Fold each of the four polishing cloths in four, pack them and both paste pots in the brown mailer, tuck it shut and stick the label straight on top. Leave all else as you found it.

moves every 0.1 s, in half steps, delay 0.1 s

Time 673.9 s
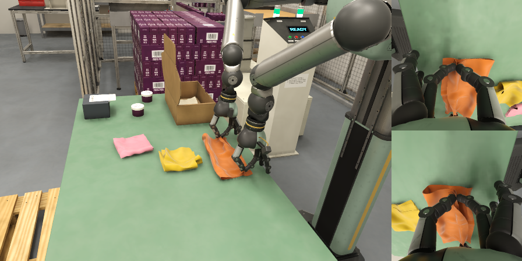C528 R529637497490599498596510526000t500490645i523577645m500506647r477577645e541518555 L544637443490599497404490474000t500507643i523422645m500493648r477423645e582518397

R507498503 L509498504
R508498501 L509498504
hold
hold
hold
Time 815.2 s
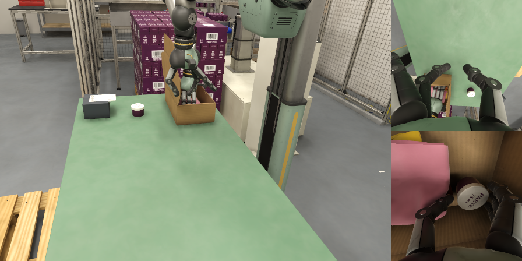C528 R491636555489598486526489404070t500484645i523565646m500572646r477566647e472521619 L491586476500600500403500475024t500522645i523397629m500480647r477398629e548486439

R503462503
R505436504e493454506
R506416507e494434504
R508406507502500501500e494430504
R512404509504500500500
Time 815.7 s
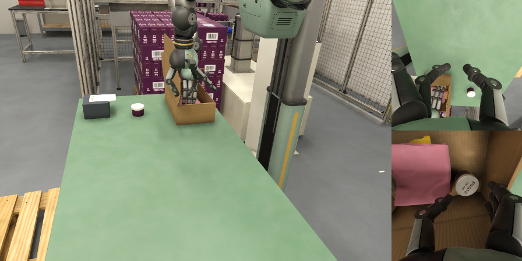C528 R492619556489598486526490404071t500484645i523565646m500572646r477566647e471508621 L491586476500600500403500475024t500522645i523397629m500480647r477398629e549486439

R510404513504500500500
R507410514504500501500
R505440509504500501500
R503478503
R501496503
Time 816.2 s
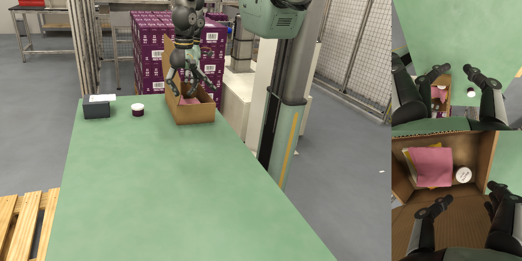C528 R493601558488599489526493404071t500484645i523565646m500572646r477566647e471496622 L491586476500600500403500475024t500522645i523397629m500480647r477398629e549486439

hold
hold
hold
hold
R506500502
hold
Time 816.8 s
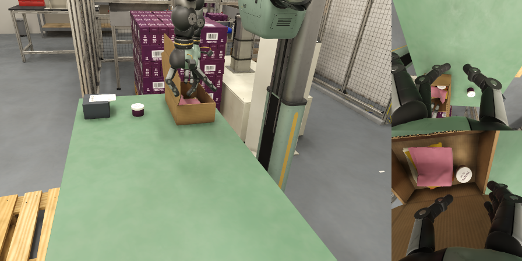C528 R493600558488599490526493404071t500484645i523565646m500572646r477566647e471495622 L491586476500600500403500475024t500522645i523397629m500480647r477398629e549486439

hold
hold
R500458506e504466512
R498418510e511434522
R499404513502500501500
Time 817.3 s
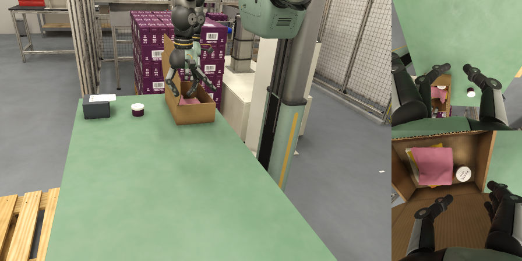C528 R493592559488599489526493404071t500484645i523565646m500572646r477566647e472488624 L490586476500600500403500475024t500522645i523397629m500480647r477398629e548486439

R500406515
R499406513
R497406514
R491408516502500501500e532426534
R484414517e540420535
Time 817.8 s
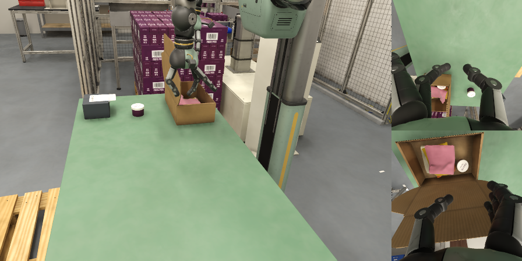C528 R492566562488599491526494404071t500484645i523565646m500572646r477566647e479470634 L491586476500600500403500475024t500522645i523397629m500480647r477398629e548486439

R461430512503500499500e529448535
R433446506e516478530
R414462500e505494519
R408474498
R406484497
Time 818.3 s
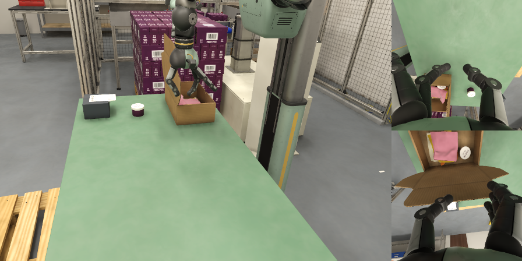C528 R477553563489599491526495404071t500484645i523565646m500572646r477566647e483463640 L491586476500600500403500475024t500522645i523397629m500480647r477398629e548486439

R412496495500500500500
R410508494501500498500
R412518493501500496500e488516465
R415528492501500496500
R419536491501500498500
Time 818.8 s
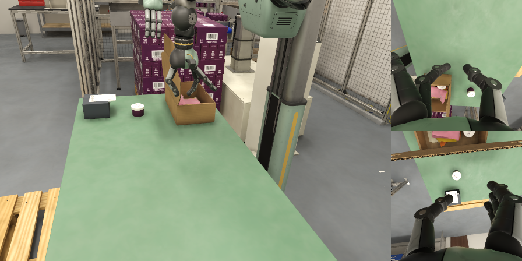C528 R451555561492599492526494404071t500484645i523565646m500572646r477566647e481466636 L491586476500600500403500475024t500522645i523397629m500480647r477398629e548486439

R432554497501500496500
R449570499502498494500
R470582501502500494500
R484590502501500496500
R494592504500500496500
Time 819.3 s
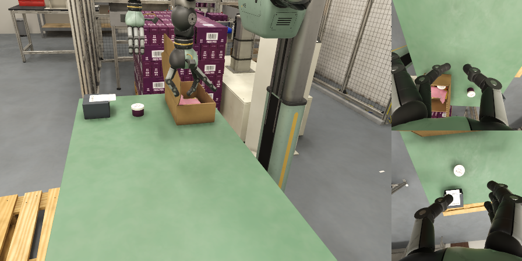C528 R436573559498600494526495404071t500484645i523565646m500572646r477566647e476477625 L491586476500600500403500475024t500522645i523397629m500480647r477398629e549486439

R497592503500500496500
R499594504
R501594503501500498500
R503590503
R503592503500500500500
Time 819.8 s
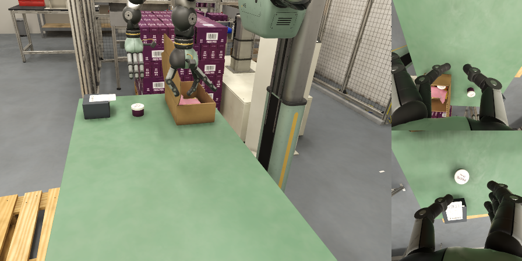C528 R435599559502600495526495404071t500484645i523565646m500572646r477566647e472494620 L491586476500600500403500475024t500522645i523397629m500480647r477398629e549486439

R503594503
R503586503e501556477
R505572504e501546477
R504550501
R503526503
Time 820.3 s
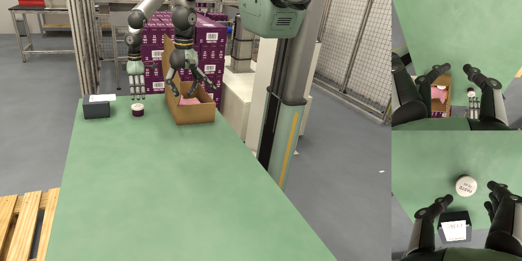C528 R435621560502600495526495404071t500484645i523565646m500572646r477566647e471509615 L491586476500600500403500475024t500522645i523397629m500480647r477398629e549486439

hold
hold
hold
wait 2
R501506503
R501516503
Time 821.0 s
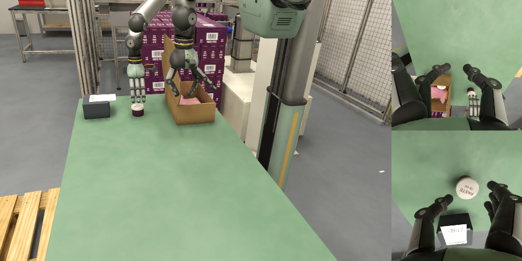C528 R435624560501600495526495404071t500484645i523565646m500572646r477566647e471511615 L491586476500600500403500475024t500522645i523397629m500480647r477398629e549486439

R501526503
R499532502
R501534503
R500534504
R501528503
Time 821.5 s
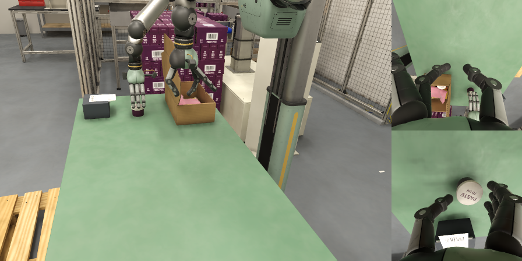C528 R435632560501600495526495404071t500484645i523565646m500572646r477566647e473518612 L491586476500600500403500475024t500522645i523397629m500480647r477398629e549486439

R501518503e506530491
R501508503
hold
hold
Rt500510499i500492501m500497500r500494501
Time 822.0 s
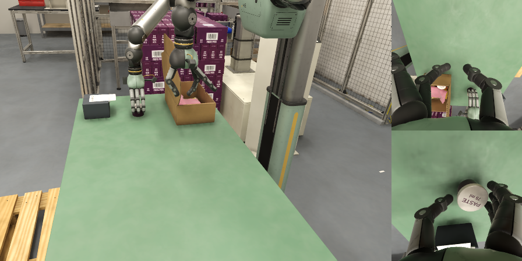C528 R435636560501600495527495404071t500484645i523565646m500572646r477566647e473522612 L491586476500600500403500475024t500522645i523397629m500480647r477398629e549486439

Rt500525487i500488502r500489502
Rt500527483i500489501m500497500r500490501
Rt500525481i500491500m500496500r500492500
Rt500523479i500488501r500490501
Rt500522478m500493501r500487501
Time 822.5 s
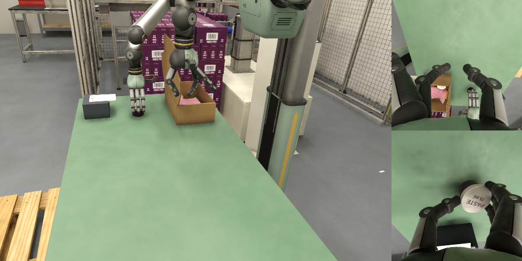C528 R435636560501600495527495404054t500501637i523561646m500572645r477563646e473522612 L491586476500600500403500475024t500522645i523397629m500480647r477398629e549486439

Ri500485502r500485502
Ri501483502m500490503r499483503
Rt500518483i501482502m500488503r499482503
Rt500517484i501481502r499482503
hold
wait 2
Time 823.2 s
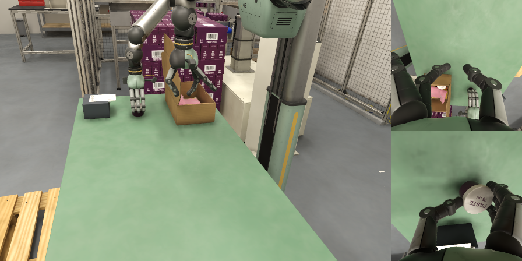C528 R434636560501600495527495404053t500504632i523563645m500574644r477565646e473522612 L491586476500600500403500475024t500522645i523397629m500480647r477398629e549486439

hold
R501496503
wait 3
R503476503498500499500
R503452503496500499500
R500428504494500500500
R502418505492500499500
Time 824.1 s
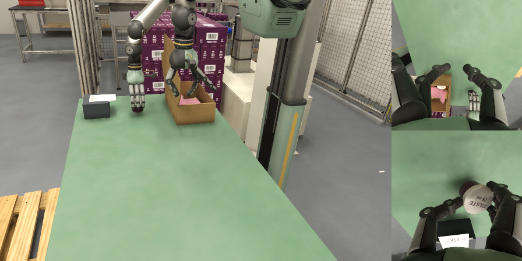C528 R435627560502600493527493404053t500504632i523563645m500574644r477565646e472515617 L491586476500600500403500475024t500522645i523397629m500480647r477398629e549486439

R500442504
hold
R504498500
hold
R502492501
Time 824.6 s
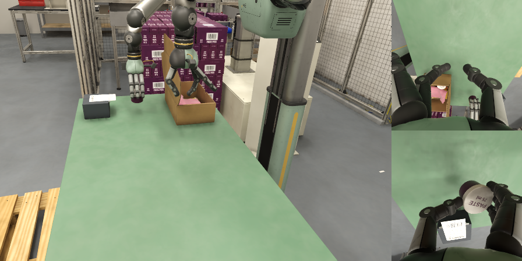C528 R435620560502600491526490404053t500504632i523563645m500574644r477565646e471511620 L491586476500600500403500475024t500522645i523397629m500480647r477398629e549486439

R501456503496500499500
R502418505494500500500e498452527
R501402507493500501500e500440532
R503404503494500500500e501444529
R504404501494500498500
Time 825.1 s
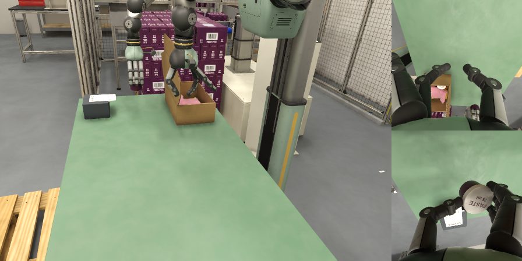C528 R435603560502599487527487405053t500504632i523563645m500574644r477565646e470502626 L491586476500600500403500475024t500522645i523397629m500480647r477398629e549486439

R502398501496500500500
R506404502496500500500
R506402500
R508406501497502501500
R511402500497502503500e513448510
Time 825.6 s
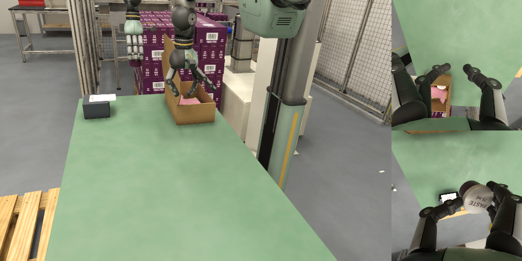C528 R436574559501598482526483405053t500504632i523563645m500574644r477565646e473486634 L491586476500600500403500475024t500522645i523397629m500480647r477398629e549486439

R516404502497500501500e517446511
R523406503496500500500e516452513
R544422503
R569438506497500501500
R584454510
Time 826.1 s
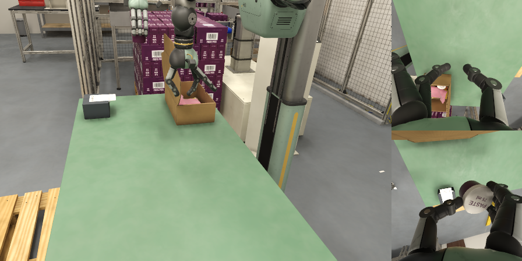C528 R444554559500598480526481405053t500504632i523563645m500574644r477565646e477475639 L491586476500600500403500475024t500522645i523397629m500480647r477398629e548486439

R590464512497500501500e520472536
R594474512e523466533
R597484511498500499500e517478526
R598496509e509494521
R596506508499500497500e505500515
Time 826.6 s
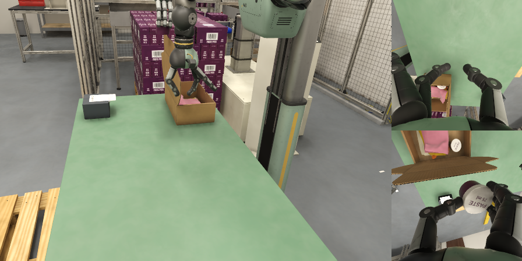C528 R471547562498598478526480406053t500504632i523563645m500574644r477565646e482468650 L491586476500600500403500475024t500522645i523397629m500480647r477398629e548486439

R593516509
R591524510
R589534510
R584542506500500496500
R571558500500498494500
